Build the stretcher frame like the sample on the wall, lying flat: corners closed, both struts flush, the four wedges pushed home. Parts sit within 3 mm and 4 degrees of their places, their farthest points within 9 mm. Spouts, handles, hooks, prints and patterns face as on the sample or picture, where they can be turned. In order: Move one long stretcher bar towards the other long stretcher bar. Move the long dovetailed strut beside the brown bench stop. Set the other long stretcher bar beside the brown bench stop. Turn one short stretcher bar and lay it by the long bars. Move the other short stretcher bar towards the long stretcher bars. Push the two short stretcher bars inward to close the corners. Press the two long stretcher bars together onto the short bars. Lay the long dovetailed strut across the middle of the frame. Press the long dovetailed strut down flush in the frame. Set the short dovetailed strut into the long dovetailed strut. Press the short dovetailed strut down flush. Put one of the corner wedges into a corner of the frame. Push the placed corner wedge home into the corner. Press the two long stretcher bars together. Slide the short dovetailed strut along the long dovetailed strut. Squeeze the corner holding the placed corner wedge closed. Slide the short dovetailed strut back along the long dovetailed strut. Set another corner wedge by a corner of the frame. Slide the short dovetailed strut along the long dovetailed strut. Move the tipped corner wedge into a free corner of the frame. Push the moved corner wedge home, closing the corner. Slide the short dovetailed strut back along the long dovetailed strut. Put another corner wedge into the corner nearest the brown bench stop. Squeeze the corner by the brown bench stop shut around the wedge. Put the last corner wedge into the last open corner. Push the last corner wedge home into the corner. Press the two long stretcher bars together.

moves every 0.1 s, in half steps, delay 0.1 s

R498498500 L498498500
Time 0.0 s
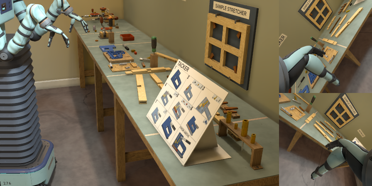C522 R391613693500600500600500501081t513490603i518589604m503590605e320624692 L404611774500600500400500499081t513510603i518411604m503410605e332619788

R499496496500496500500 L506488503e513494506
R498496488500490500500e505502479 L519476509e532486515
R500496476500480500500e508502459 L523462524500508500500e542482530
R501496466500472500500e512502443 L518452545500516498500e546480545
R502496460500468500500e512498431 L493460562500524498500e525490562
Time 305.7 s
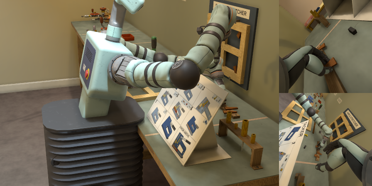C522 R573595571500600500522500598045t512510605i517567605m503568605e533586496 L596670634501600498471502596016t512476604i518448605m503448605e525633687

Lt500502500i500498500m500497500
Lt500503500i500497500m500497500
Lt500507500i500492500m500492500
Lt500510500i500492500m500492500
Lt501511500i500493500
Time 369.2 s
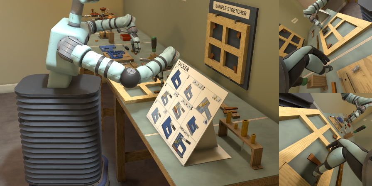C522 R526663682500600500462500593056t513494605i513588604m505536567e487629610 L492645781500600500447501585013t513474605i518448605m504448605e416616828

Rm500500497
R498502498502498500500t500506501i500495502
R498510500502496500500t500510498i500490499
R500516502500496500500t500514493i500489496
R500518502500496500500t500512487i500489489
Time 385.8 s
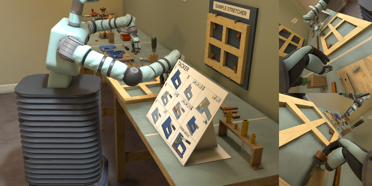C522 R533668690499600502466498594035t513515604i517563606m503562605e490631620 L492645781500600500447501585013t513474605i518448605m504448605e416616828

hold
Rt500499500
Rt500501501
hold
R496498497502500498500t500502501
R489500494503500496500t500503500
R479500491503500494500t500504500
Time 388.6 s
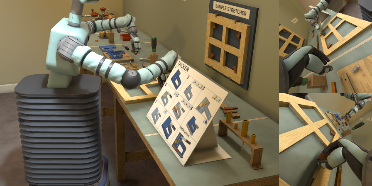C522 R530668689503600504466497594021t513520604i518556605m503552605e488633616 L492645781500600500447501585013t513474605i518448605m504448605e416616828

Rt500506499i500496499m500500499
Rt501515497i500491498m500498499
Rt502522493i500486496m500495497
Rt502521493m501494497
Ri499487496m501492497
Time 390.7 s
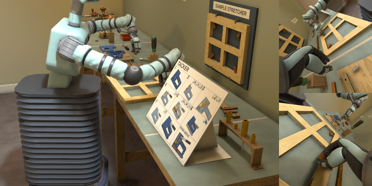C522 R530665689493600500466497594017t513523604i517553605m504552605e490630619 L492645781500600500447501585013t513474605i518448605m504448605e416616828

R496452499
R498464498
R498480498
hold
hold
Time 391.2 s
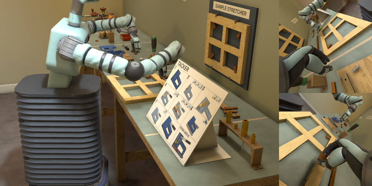C522 R530656689493600500466497594017t513523604i517553605m504552605e492624619 L492645781500600500447501585013t513474605i518448605m504448605e416616828

R498496498
R498486498e499488506 L496486499e502480500
R496470497500500498500e495472509 L496470499e500456502
R496456499e488456514 L494456497e498438502
R494448499e487448518 L494448497500500498500e498430500
R496444497e487446518 L496446499e500432500
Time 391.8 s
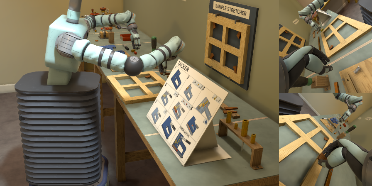C522 R530648689494600500466497594017t513523604i517553605m504552605e490618619 L492638781501600500447501585013t513474605i518448605m504448605e415607829

R498452498e487452520 L496452499e500440498
R500460498e487456520 L498458500e502448498
R498462498e487456518 L500460498e502452498
R498462498e487456518 L498460498e502456498
R498462498e487456520 L496460497e502460498
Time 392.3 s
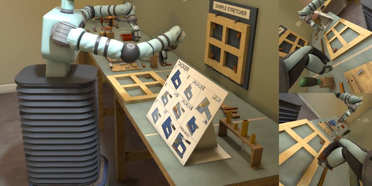C522 R530636689493600500466497594017t513523604i517553605m504552605e487605624 L492626781501600500448501585013t513474605i518448605m504448605e414591829

R496460497e487456522 L496460497e502460498
R498460498e487456522 L498458500e505460497
R498462498e488456525 L498460500e505462497
R498466498e488458527 L498466498e505464497
R498474498500500500500e488464527 L498474498502500502500e505470497
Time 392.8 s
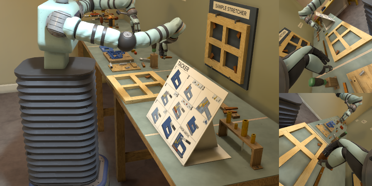C522 R530626689493600500466497594017t513523604i517553605m504552605e483593629 L492616781501600500448501585013t513474605i518448605m504448605e414579828

Re493484521 Le507486497
R498498498
hold
Rm500496499
R498494498500500500500 L498494498
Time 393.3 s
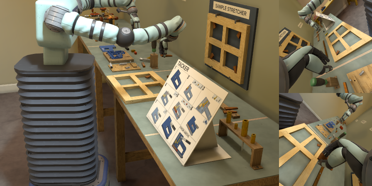C522 R530625689493600500466497594017t513523604i517553605m504552605e481589632 L492614781500600500448500585013t513474605i518448605m504448605e414575828

hold
B500500506
B500500518
B499500532
B499500546
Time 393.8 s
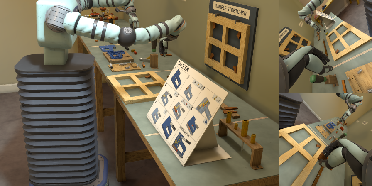C522 R531625694493600500463497593017t513523604i517553605m503552605e483588634 L489614784500600500444500583013t513474605i518448605m504448605e411574828

B499500557
B499500564
B499500569
B499500572
B499499570
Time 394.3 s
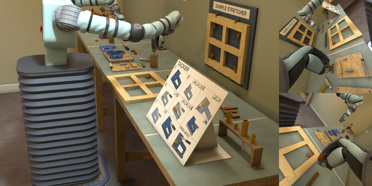C522 R526624726493600498442497581017t513523604i517553605m503552605e493588656 L464614804500600500426500568013t513474605i518448605m504448605e380574829

B499499565
B499500557
B499500546
B499500534
B500500520
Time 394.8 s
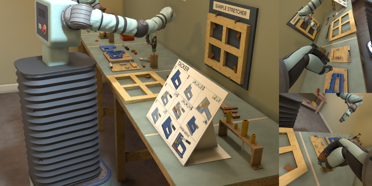C522 R515624754494600497426498567017t513523604i517553605m503552605e498588679 L438614817500600500414500550013t513474605i518448605m504448605e349574822

hold
hold
hold
hold
hold
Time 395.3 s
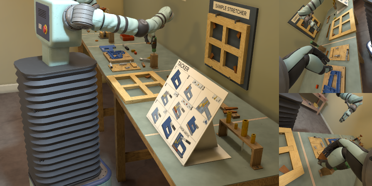C522 R514624757494600497424497565017t513523604i517553605m503552605e499588683 L435614818500600500412500548013t513474605i518448605m504448605e344574820

R493500493500492500500 L500504484502506498500i500499500m500499500
R490508486500484500500 L503514466504514499500t500502500i500498500m500498500
R487514482500476500500 L508522449504522499500
R481518477502468500500 L512528435507528497500t500503500i500498500m500498500
R477520474502464500500 L511534427507532495500
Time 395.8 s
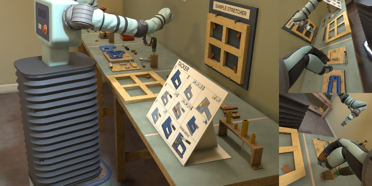C522 R511627754494600496416497554017t513523604i517553605m503552605e498589684 L436618810501600503419499559016t513475605i518447605m504446605e346578821

R477520474500464500500 L509536425505534495500t500502500i500497500m500498500
R477520474500464498500 L511536425505534495500
R477520474500462498500 L511536425507536495500t500502500i500497500m500498500
R477520474500462500500 L511536425507536495500m500498500
R477520474500464500500 L511536425505534495500t500503500i500498500m500497500
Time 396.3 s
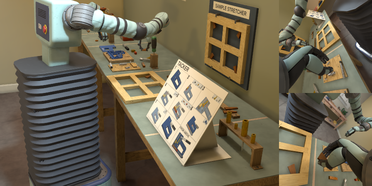C522 R505634748497600495402498521017t513523604i517553605m503552605e497593684 L440629790508599508443498582022t512478605i518443605m504444605e353590821

R477520474500464500500 L511536425503532492500m500498500
R477520476500464500500 L511536425503534492500t500503500i500498500m500498500
R475520476502462500500 L511536427503534492500e545558480
R477522474500462502500 L511536427503534492500t500502500i500498500m500498500e546556476
R479522475500464502500e498502500 L511536425503534492500e546550474
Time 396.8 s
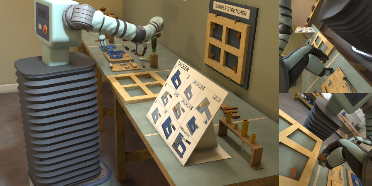C522 R500640743498600495401498489017t513523604i517553605m503552605e495596684 L443639772516598508469498595027t512481605i518441605m504441605e364604817

R477520474502464500500e505494497 L511536427503534492500t500502500i500498500m500497500e545548470
R477520474500464500500e507492495 L509536427503534492500i500498500m500498500
R477520474500464500500t501515496i500490497m500495498e504496499 L509536427501534492500t500503500i500498500m500498500
R477520474500462500500t501514496e502498498 L511536427499534492500i500498500
R477520476500462500500i500491497e500498498 L511536427499534492500t501503500i500498500m500498500
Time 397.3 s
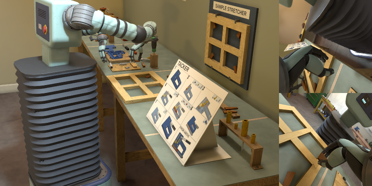C522 R493647736500600495412497452017t513523604i518553605m503552605e496596682 L447651749526597502505496600033t512483605i518438605m503437605e377618809

R477520476502464502500e502498498 L510536431501532492500i500498500
R479520475502464502500e502496498 L509530437501528492500m500498500
R479520475500464500500e500496500 L507522453499522494500t500501500
R477520476500464500500e500498500 L503514468499516496500
R475520476500464502500e500506498 L500506484
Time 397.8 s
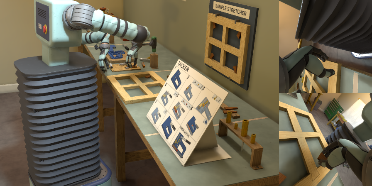C522 R488654729501600496435497424017t513523604i518553605m503552605e497595681 L449660733532595494530495595038t513486605i518436605m503435605e386626798

R477520476500464502500t502515496i499490497e498506498
R479522477500464500500t501514496i499491497e498504500 L498498498
R477520476500464500500e498506498
R477520476500464502500e498508498
R481518479500466502500t502516495i500489496m500494498e498504500
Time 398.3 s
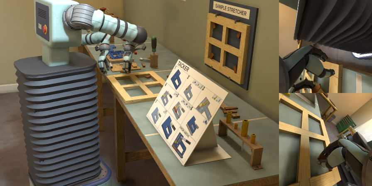C522 R482660723502600496465497406017t513523604i517553605m503552605e497597680 L449661732532594494532495595038t513486605i518436605m503435605e387628797

R486512484500476500500t502518494i500488495e498504500
R490508488500484500500t502514496i500491497m500495498e498506498
hold
R496498497500498500500
Rt501514496
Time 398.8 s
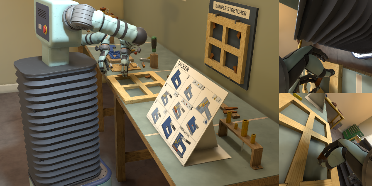C522 R479663720502600496482497402017t513523604i518553605m503551605e497598680 L449661732532594494532495595038t513486605i518436605m503435605e387628797

hold
R500500498502500500500 L498500500
R500508500503498505500 L496514499
R498518500503496507500 L494528501
R498524498503494507500 L494532501
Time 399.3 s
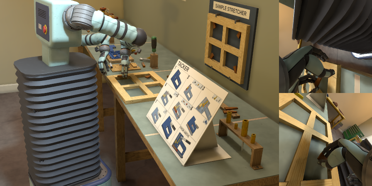C522 R479665720500600497483497402017t513523604i518553605m503551605e497599679 L449663732532594494532495595038t513486605i518436605m503435605e387628797

R498526498503496507500 L496532499
R498522500 L498528498
R498518498 L498524500
R498510498 L498514500
hold
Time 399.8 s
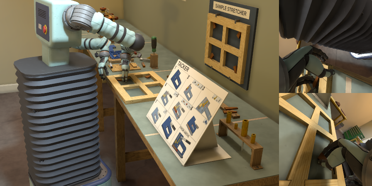C522 R479672720496600499485498401017t513523604i518553605m503551605e494605678 L448672732532594494532495595038t513486605i518436605m503435605e383631794

hold
hold
R494496501500500498500 L498496498
R490498502503500496500
R490498501
R490496497
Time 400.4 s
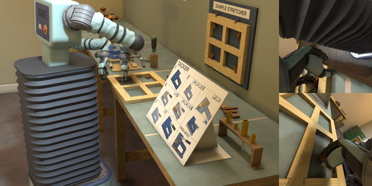C522 R478672721497600499485499401017t513523604i518553605m503551605e493606678 L448672732532594494532495595038t513486605i518436605m503435605e383631794

L500496498
R496496497
R496496497
R494496497
R494494497
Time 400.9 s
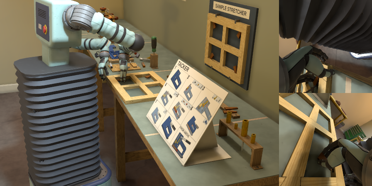C522 R476672721497600500485500401017t513523604i518553605m503551605e493606678 L449672732532594494532495595038t513486605i518436605m503435605e383631794

hold
R496496497
R494496497
hold
R496496497
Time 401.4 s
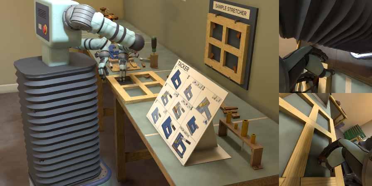C522 R475671720497600500485500401017t513523604i518553605m503551605e494606678 L449672732532594494532495595038t513486605i518436605m503435605e383631794

R496498499
R498500502
hold
hold
hold
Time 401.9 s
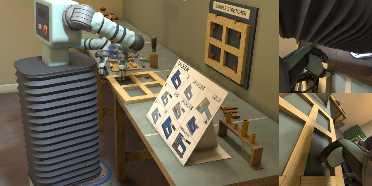C522 R475672721497600500485500401017t513523604i518553605m503551605e493606678 L449672732532594494532495595038t513486605i518436605m503435605e383631794

R494498497t501518494i499488496m501494497 L500498498
R491498495t501519494i499487496m501493497 L504498499
R488498496t501520493i499486495
R488498498t501522493i499486495m500493497
Rt501525491i499484494m500492497 L500496498m499502500
R492498499t501527489i499482492m500491496
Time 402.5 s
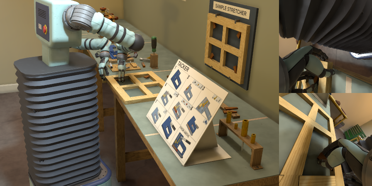C522 R474672720498600500485500401016t514523604i518552605m504551605e493606678 L449672732532595494532495594039t513486605i518436605m504433605e384631794

Rt501528488 Lm498503500
Rm501491496
Lm498504499
R492498499 L504498499
R488498498 L507498497
R488498498 L507496497m498504500
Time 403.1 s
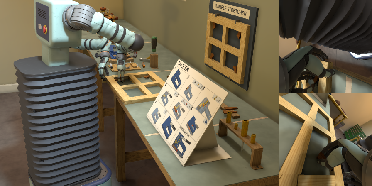C522 R473672720498600500485500401015t515523604i521552605m504550605e493606678 L449672732532595494533495594039t513486605i518436605m504434605e384631794

Rt501524490i496484493m500493497 Lm499504500
Rt502525490i496483493m500493497
Rt502526489m500492496
hold
R505496497m500492497
R511496496 Lm500503499
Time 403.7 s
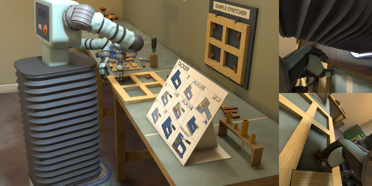C522 R472672720497600500485500401013t513525604i517551604m504549604e493606679 L450672732532594494532495595038t513486605i518436605m503435606e384631793

Rt501520493i500488495m500495498
R502498498t501518494 Lm501499500
Lm501497500
hold
hold
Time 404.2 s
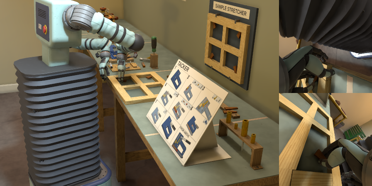C522 R473672720497600500485500401013t513525604i517551604m504550605e493606678 L450672732532594494532495595038t513486605i518436605m503437605e384631793

hold
hold
hold
Rt501514496i500491497m500496498
Rt500505499i500497499m500499499
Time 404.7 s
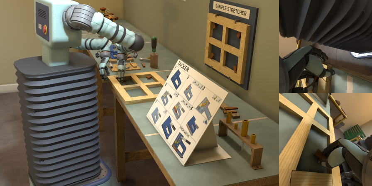C522 R473672720497600500485500401013t513525604i517551604m504550605e493606678 L450672732532594494532495595038t513486605i518436605m504435605e384631793

Rt500499500i500501500m500501500
Rt500499500i500501500m500501500
Rt500499500i500502500m500502500
Rt500498500i500502500m500502500
Rt500495500i500506500m500507500
Rt500494500i500507500m500509500
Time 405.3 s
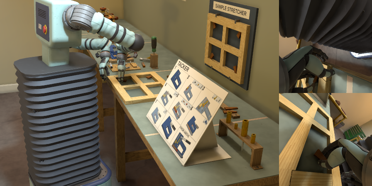C522 R473672720497600500485500401019t513522604i518554605m504553605e493606678 L450672732532594494532495595038t513486605i518436605m504435605e384631793

R500496498t500497500
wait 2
Rm499501500
hold
Ri500501500
Ri500502500
R504486499i500500501m500499501
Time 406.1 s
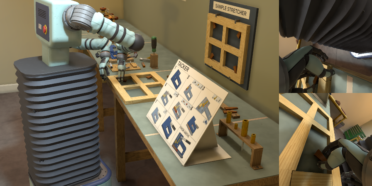C522 R473672720497600500485500401031t513518604i518561605m503561605e493606678 L450672732532594494532495595038t513486605i518436605m504435605e384631793

R510476498500502502500t500502500m500498500
R520474499501502506500t500503500i500496500m500497500 L503498496
R530474500502504510500t500504500i500498500m500499500 L505498493
R536478501502506514500t500513497i500492498m500496499 L505498493
R538482504502506514500t499503500i500496500m500496500
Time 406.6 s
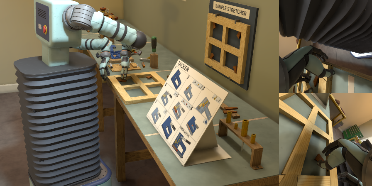C522 R479666720491600501483500401026t513521604i518559605m503559605e496602676 L451672731532594494532495595038t513486605i518436605m504435605e385631793

R532484503504504513500t499502500i500496500m500495500
R522486501503502508500t500499502i500498501m500496501
R510490499501502504500t500499500i500500501m501500500
Rt501508498i500494499m500497499
Rt500501500i500498500m500498500
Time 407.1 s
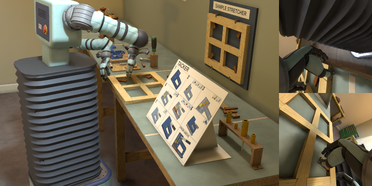C522 R485663721482598504480500402017t513525604i518554606m504554605e498600674 L451672731532594494532495595038t513486605i518436605m504435605e386631793

R498498500t501507498i500495498m500497499
Rt501514495i499490496m500495498
Rt500498501i500502500m500500501
R500498500i500505502m500502501
Rt499491503 L498498500
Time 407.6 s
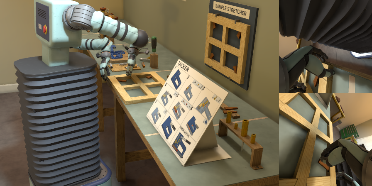C522 R485663721483598504480500402004t513533602i517548604m504550605e498600674 L451672731532594494532495595038t513486605i518436605m504435605e386631793

R498498500m500501500
hold
hold
R500510500 L500496500
R500522500 L502496500
R500526500 L502498500
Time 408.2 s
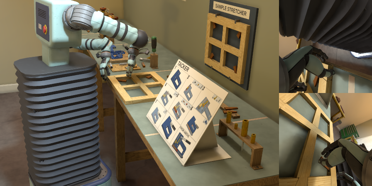C522 R485665722483598504480500402013t513527604i517552605m504552605e498601675 L451672731532594494532495595038t513486605i518436605m504435605e386631793

R500526500
R500522500e483524504
R498518500e484522502
R492508501
R484502500 L500498498
